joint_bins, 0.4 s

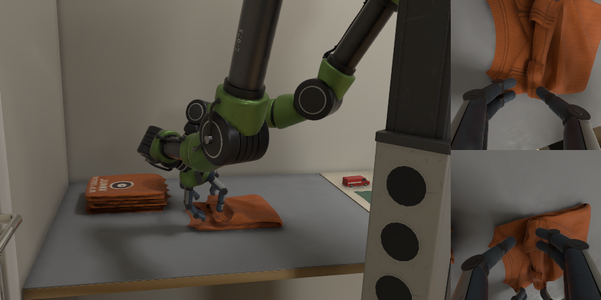R joints -17 23 62 14 -68 141, 568 -66 853, -22 -24 -95, -56 -76 32, 31, tips 0 -25 146, 12 24 147, -12 24 147. L joints -10 9 73 56 -101 68, 447 19 852, -10 -32 -94, -52 -79 32, 31, tips 0 25 146, 12 -24 147, -12 -24 147. Torso joints 747. Base. Camera -412 794 1307, 70 -67 -24, -69 -72 2

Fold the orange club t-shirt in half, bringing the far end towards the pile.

134 116 154 143 127 121 63 128 128 128 128 128 128 128 128 128 120 121 152 114 130 142 64 128 128 128 128 128 128 128 128 128 128 128 128 128
